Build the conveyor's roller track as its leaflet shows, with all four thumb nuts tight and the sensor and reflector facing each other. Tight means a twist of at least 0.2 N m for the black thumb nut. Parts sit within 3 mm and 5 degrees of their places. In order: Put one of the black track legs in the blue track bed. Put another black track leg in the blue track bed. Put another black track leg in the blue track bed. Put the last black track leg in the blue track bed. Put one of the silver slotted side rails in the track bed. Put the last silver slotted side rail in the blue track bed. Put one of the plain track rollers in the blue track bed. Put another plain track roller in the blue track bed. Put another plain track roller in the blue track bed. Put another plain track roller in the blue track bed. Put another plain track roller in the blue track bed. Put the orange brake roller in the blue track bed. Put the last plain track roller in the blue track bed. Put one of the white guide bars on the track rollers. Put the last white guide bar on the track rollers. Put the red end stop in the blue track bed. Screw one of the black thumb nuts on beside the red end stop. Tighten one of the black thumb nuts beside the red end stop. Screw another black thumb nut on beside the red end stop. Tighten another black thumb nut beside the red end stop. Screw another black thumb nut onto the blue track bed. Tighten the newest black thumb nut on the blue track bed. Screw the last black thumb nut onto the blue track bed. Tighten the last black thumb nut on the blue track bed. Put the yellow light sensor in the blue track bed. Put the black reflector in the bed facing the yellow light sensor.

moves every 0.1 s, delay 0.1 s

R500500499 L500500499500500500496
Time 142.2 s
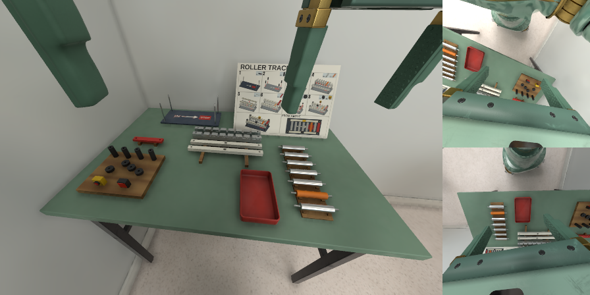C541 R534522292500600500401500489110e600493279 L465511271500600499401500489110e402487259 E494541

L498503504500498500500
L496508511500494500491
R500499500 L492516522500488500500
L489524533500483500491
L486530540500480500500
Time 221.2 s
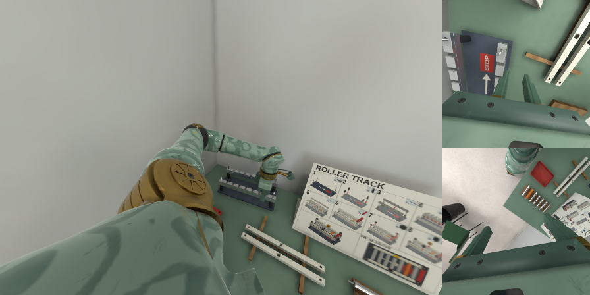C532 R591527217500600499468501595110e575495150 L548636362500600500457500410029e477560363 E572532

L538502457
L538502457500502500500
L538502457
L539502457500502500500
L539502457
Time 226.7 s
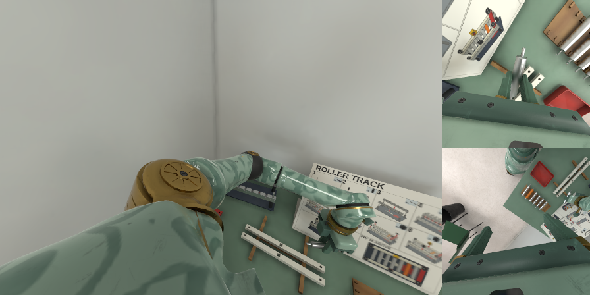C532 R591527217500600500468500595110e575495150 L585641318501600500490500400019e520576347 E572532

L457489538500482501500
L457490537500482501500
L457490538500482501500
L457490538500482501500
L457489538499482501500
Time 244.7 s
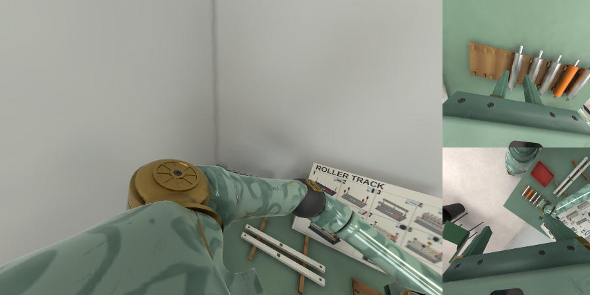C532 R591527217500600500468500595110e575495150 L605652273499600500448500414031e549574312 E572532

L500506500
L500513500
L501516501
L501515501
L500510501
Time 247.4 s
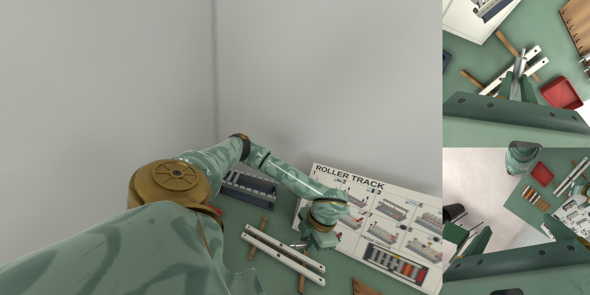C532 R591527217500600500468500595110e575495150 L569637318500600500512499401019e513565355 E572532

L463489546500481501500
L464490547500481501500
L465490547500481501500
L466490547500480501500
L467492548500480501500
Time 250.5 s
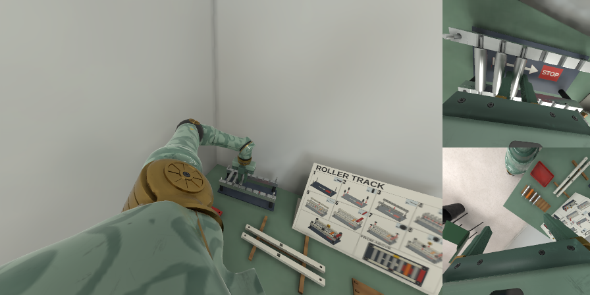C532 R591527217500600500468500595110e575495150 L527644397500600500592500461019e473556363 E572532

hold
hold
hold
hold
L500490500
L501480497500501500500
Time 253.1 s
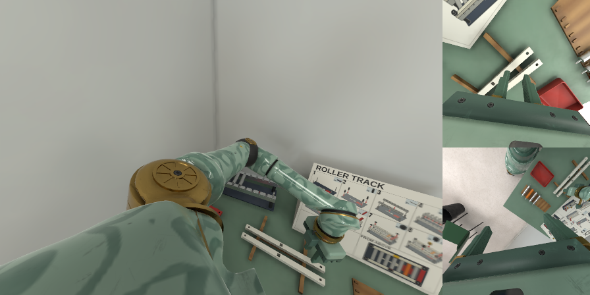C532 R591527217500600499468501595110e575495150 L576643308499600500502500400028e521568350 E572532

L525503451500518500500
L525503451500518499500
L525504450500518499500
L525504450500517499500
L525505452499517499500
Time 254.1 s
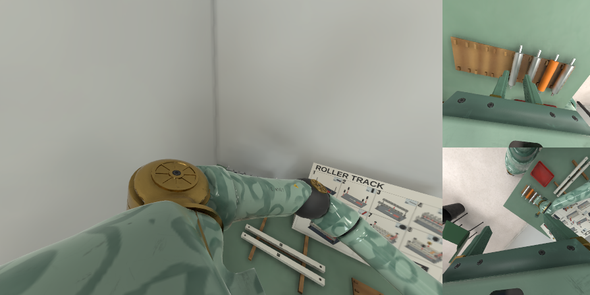C532 R591527217500600500468500595110e575495151 L599651264499600501448500415031e550574311 E572532

hold
hold
L500507500
L500514500
L500517501
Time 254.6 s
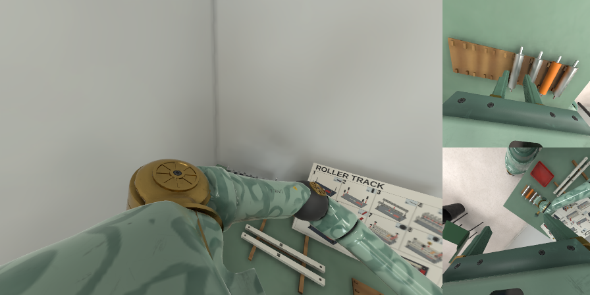C532 R591527217500600500468500595110e575495150 L600653264500600500448500414031e550575310 E572532

L500515501
L500510500
hold
hold
L499499500500500500469
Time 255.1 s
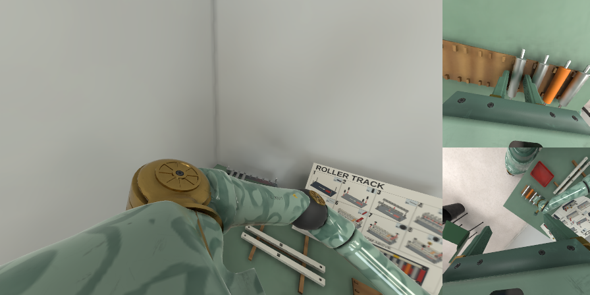C532 R591527217500600500468500595110e575495150 L600660264499600500448500414031e549578308 E572532

hold
hold
hold
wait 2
L500490500
L499479502
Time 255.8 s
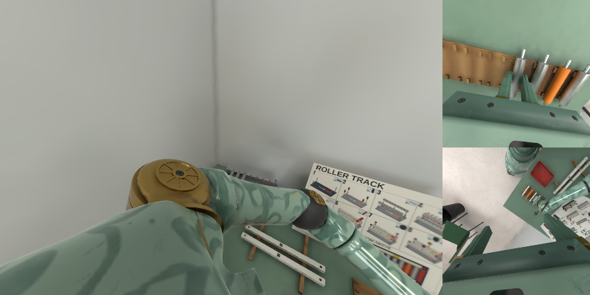C532 R591527217500600500468500595110e575495150 L600659264499600500448500414019e549578308 E572532

L494469513
L487466525
L481472538
L477479546
L475483550
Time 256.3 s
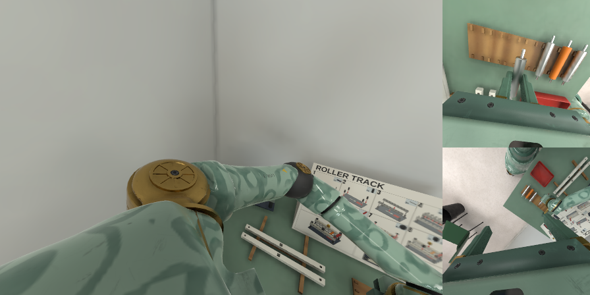C532 R591527217500600500468500595110e575495150 L594645276500600500448500414019e547569322 E572532

L475484551
L475484551
L475484551
L475485551500502500500
L475486551500504500500
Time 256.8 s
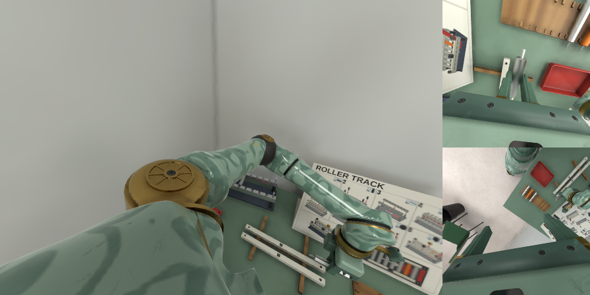C532 R591527217500600500468500595110e575495150 L580636303500600500448500415019e530561346 E572532

L474488551500506501500
L474489551501509501500
L474491552501512501500
L475493553501515500500
L474496553500519500500
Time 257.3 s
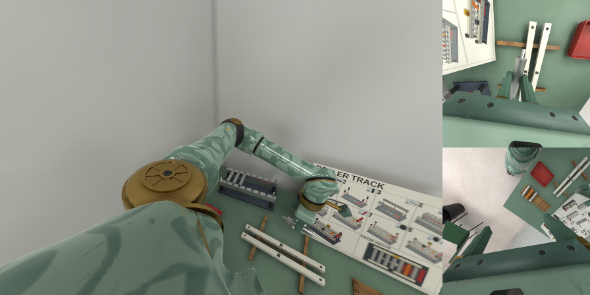C532 R591527217500600500468500595110e575495150 L567630330500600500435500424019e508554360 E572532

L474498552500522501500
L474500552501525501500
L475501552501528500500
L475503552500530500500
L475504552500532500500
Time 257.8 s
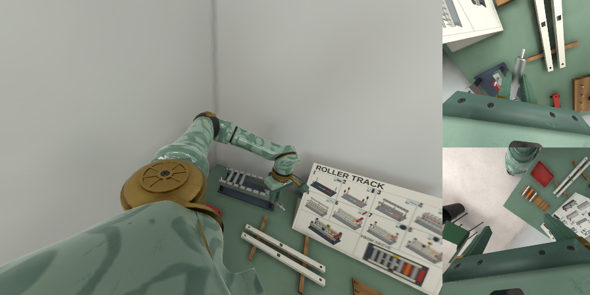C532 R591527217500600500468500595110e575495150 L553630357500600499408500461019e487550364 E572532

L474504551501533500500
L474504551501533500500
L475504551501532500500
L476505549501531500500
L481510538501525500500
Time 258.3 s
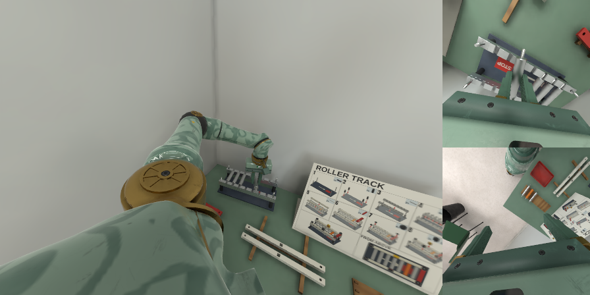C532 R591527217500600500468500595110e575495150 L539633385500600499402501519019e477550364 E572532

L488515525501517500500
L495513512
L499507503500503500500
L500503499
hold
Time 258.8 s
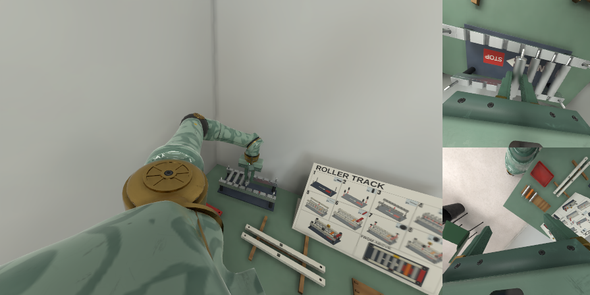C532 R591527217500600500468500595110e575495150 L535638394500600499408501540019e477551364 E572532

hold
hold
L499503499
L499508499
L499510499
L499510500501499500500
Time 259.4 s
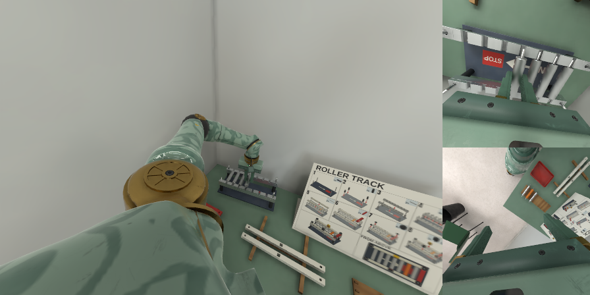C532 R591527217500600500468500595110e575495150 L535641394500600499408501540019e478552364 E572532

L500508500
L500507499
L500504499
hold
hold
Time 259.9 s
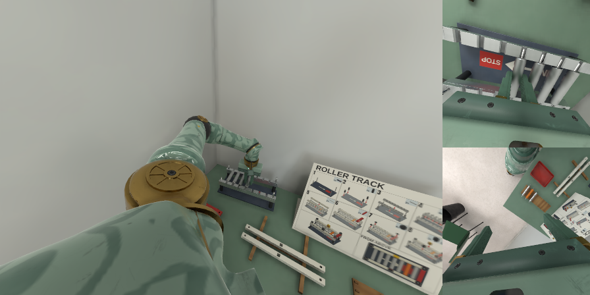C532 R591527217500600500468500595110e575495150 L535644394500600500408500539019e480553364 E572532

L500501500500500500510
L500501500500500500506
hold
hold
L499499500
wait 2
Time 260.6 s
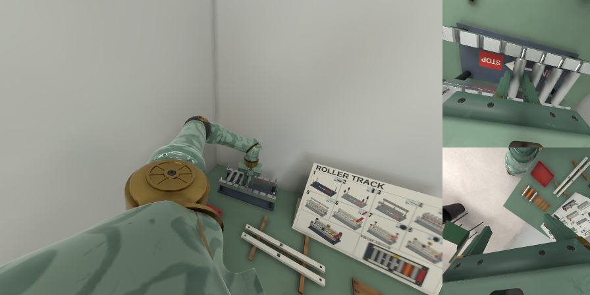C532 R591527217500600500468500595110e575495150 L534645394500600500408500539025e480553364 E572532

hold
L500490500
L501480497
L506477485500496500500
L512480471500491500500
L517489458500488500500e503494501
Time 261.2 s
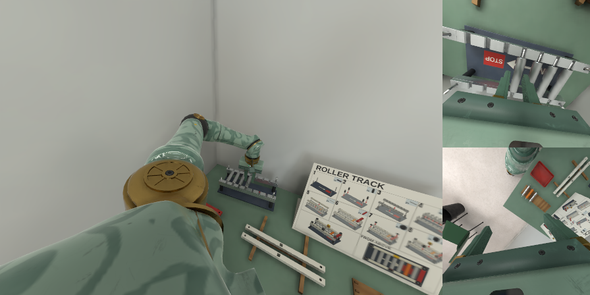C532 R591527217500600500468501595110e575495150 L536638391500600500407500537025e477551364 E572532

L520498451500486500500
L521503449499485500500
L521505449499485500503
L521505449499485500500
L521504448499485500500
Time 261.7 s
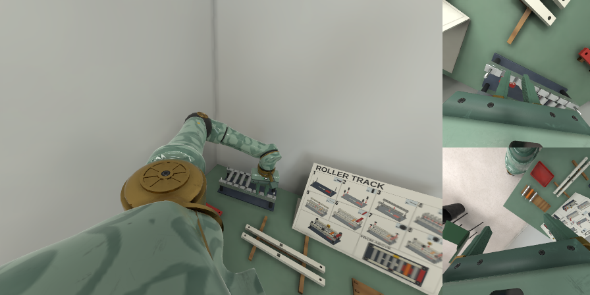C532 R591527217500600500468501595110e575495150 L546637367500600500401500512028e482551364 E572532

L521504448500485500500
L522504448500485500500
L521504448499484499500
L521504449499484499500
L521504449499485500500
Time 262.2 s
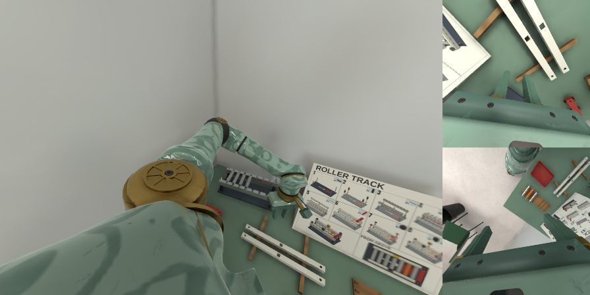C532 R591527217500600500468501595110e575495150 L558640339500600500401500484028e497555362 E572532

L521504448500485500500e540509485
L521504448500485500500
L521503448500485499500
L521504449499485499500
L521504449499485499500
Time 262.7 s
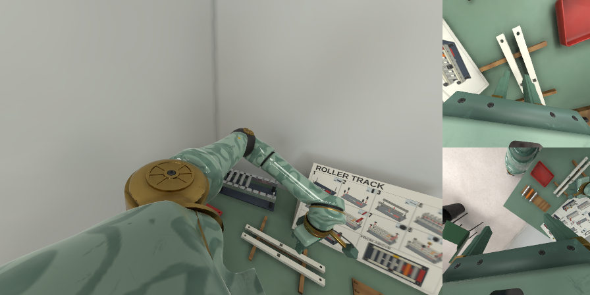C532 R591527217500600500468501595110e575495150 L570642312499600501410500457028e518561354 E572532

L521504449500485500500
L521503448500485500503
L521503448499485500500
L520504449499485499500
L520504449500485499500
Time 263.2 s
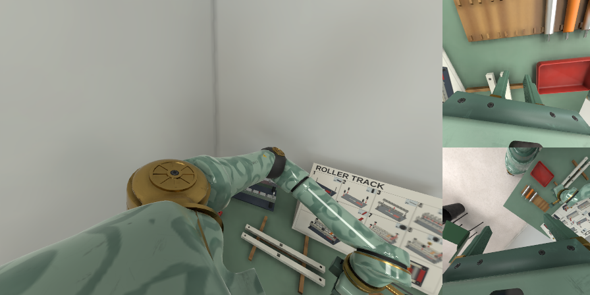C532 R591527217500600500468501595110e575495150 L582644284499600500425499434031e537568336 E572532

L520504449500485500500
L521505450500485500500
L519508455500487499500
L512513472500492499500
L504517489
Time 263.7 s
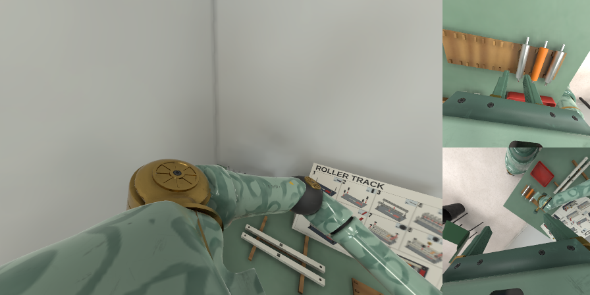C532 R591527217500600500468501595110e575495150 L593648258499600501446500416031e550574312 E572532

L500512499
hold
L500500501500500499500
hold
hold
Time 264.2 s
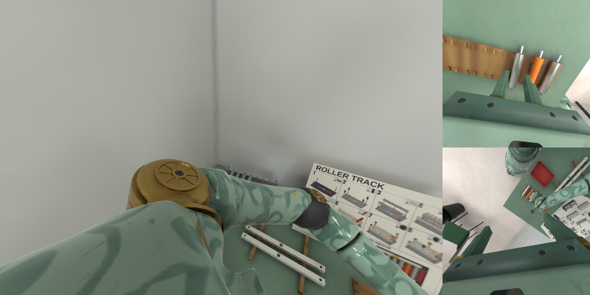C532 R591527217500600500468500595110e575495150 L594653255499600500448500414031e550577308 E572532

hold
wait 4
L500507501
L500514501
L500517500
L500516499
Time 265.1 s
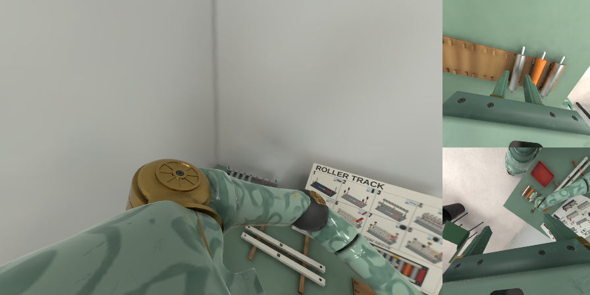C532 R591527217500600500468500595110e575495150 L594656256499600501448500414031e549579307 E572532

L499509499
L499503500
hold
hold
L500499500500500500469
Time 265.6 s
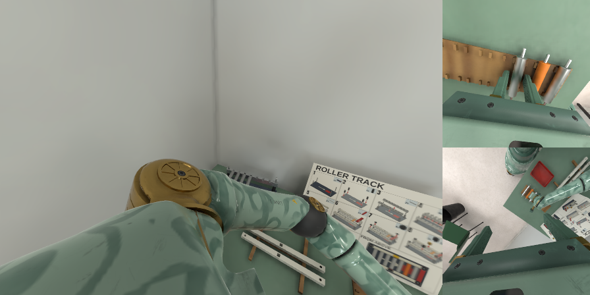C532 R591527217500600500468500595110e575495150 L594660256499600501448500414031e549581305 E572532

hold
hold
hold
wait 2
L499489500
L498479502500501500500
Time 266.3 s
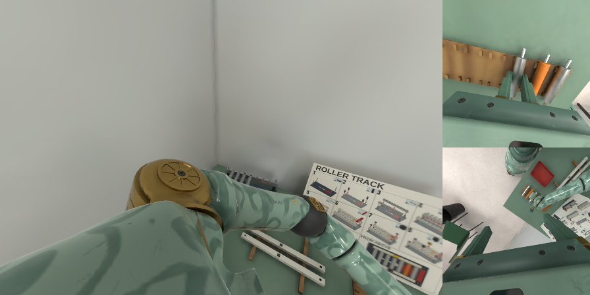C532 R591527217500600500468500595110e575495150 L594660256499600501448500414019e549581305 E572532

L493471513500504500500
L487469526500508500500
L480475540500512500500
L475484548500515501500
L474488551500516501500e474487549
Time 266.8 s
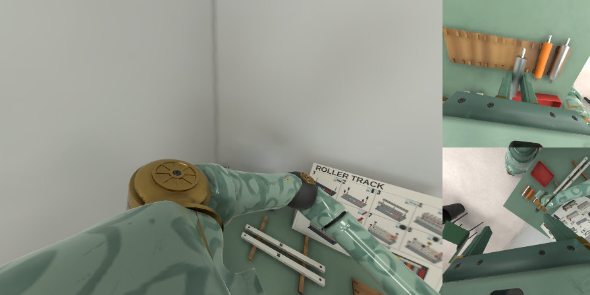C532 R591527217500600500468500595110e575495150 L589647266501600501439501421019e547572320 E572532

L474489551500516501500
L474489551500516501500
L473489552500517501500
L473489552501517501500
L473489552501516501500
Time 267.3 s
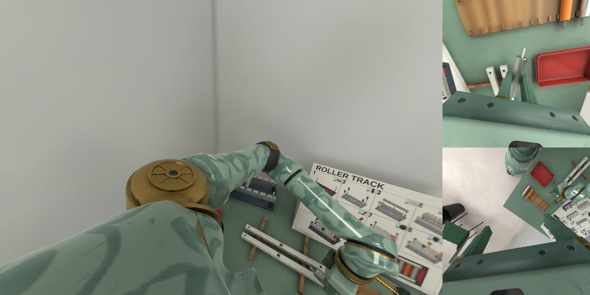C532 R591527217500600500468500595110e575495150 L575641292500600499418500442019e530564345 E572532

L473489551500516501500
L474489552500516500500
L473489552501516500500
L473489552501516501500
L474489552500516501500
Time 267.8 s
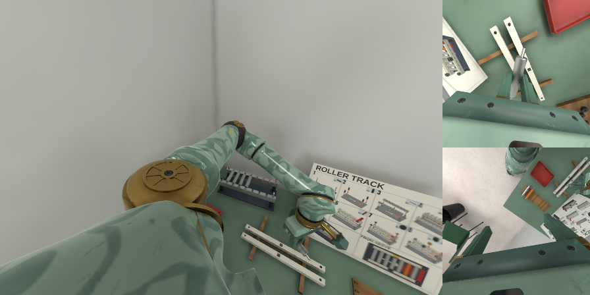C532 R591527217500600500468500595110e575495150 L561635319501600500405500469019e507555360 E572532

L476490553500516501500
L477492554501516501500
L479494555501516501500
L482496556501516500500
L485498556501516500500
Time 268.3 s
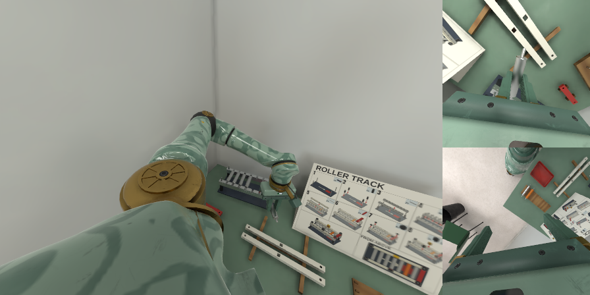C532 R591527217500600500468500595110e575495150 L548630347500600499400500498019e483549364 E572532

L489501556501516500500
L493504557500516500500
L496507557500516500500
L498509555501515500500
L499514543502512500500
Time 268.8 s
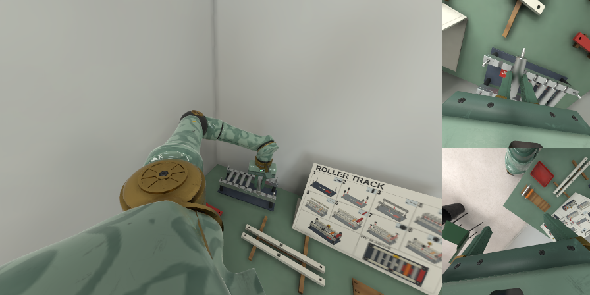C532 R591527217500600500468500595110e575495150 L543632377500600498404501527019e478549364 E572532

L500517528501508500500
L501514513
L501508504
L500503500
hold
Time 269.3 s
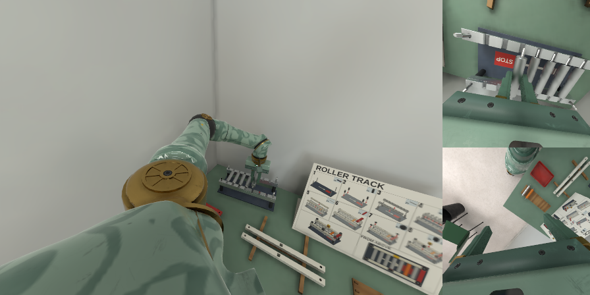C532 R591527217500600500468500595110e575495150 L542638391500600499408500539019e484552364 E572532

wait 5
L500499499
hold
hold
hold
L500504500
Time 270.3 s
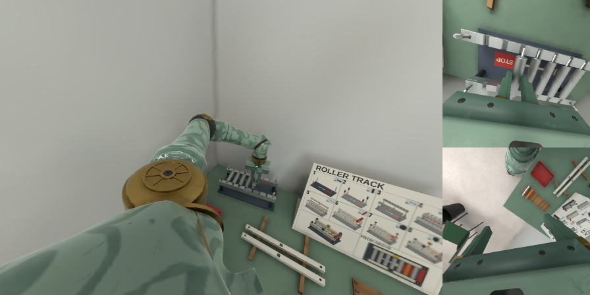C532 R591527217500600500468500595110e575495150 L542639391500600499408500539019e484552364 E572532

L500509500
L500511499
L500509499e506501500
L499508500
L499507500
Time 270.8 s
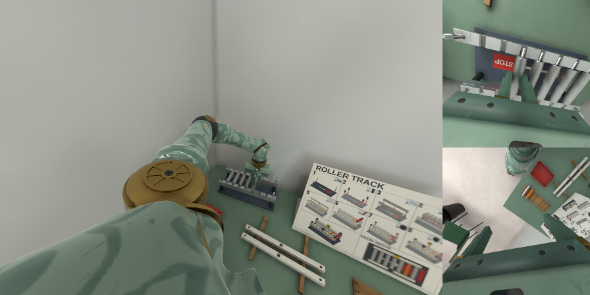C532 R591527217500600500468500595110e575495150 L542643391500600499408500539019e486553364 E572532

L500505500
hold
hold
hold
L499501500500500500510
L499501500500500500506
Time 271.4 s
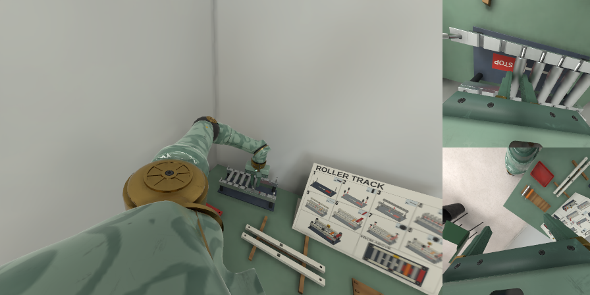C532 R591527217500600500468500595110e575495150 L543645391500600499408500539019e487554364 E572532

hold
hold
hold
hold
L500490499
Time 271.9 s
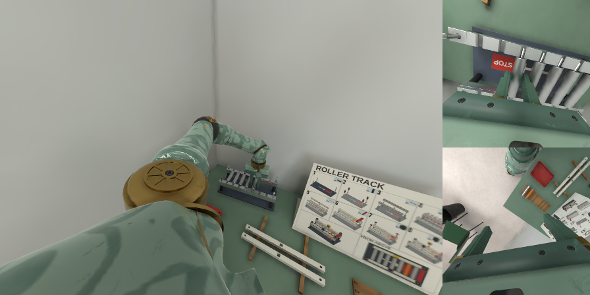C532 R591527217500600500468500595110e575495150 L542645391500600499408500539025e487554364 E572532

L501480497
L502476484500496500500
L504479468500491500500
L506489454500487500500
L507499447500486500500
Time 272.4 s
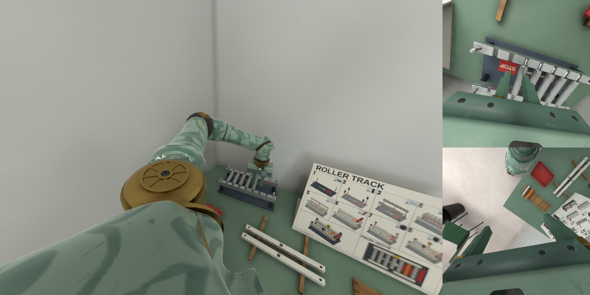C532 R591527217500600500468501595110e575495150 L544636381500600500405500531025e482551364 E572532

L507504444500485500500
L507504444499485500500
L507504444499485500500
L507504443499485500500e519502499
L508504444500485500500
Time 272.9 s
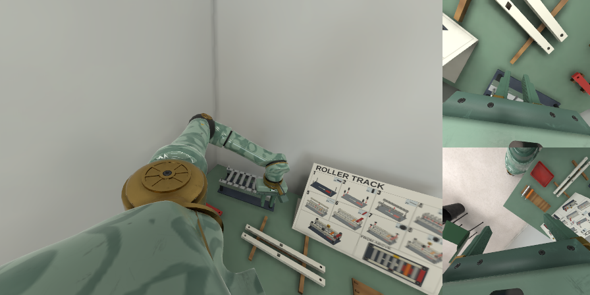C532 R591527217500600499468501595110e575495150 L548638352500600500400500504025e484552364 E572532

L509504444500485500500
L510505444499484500500
L512504444499484500500
L514504445499485500500
L516504446499485500500
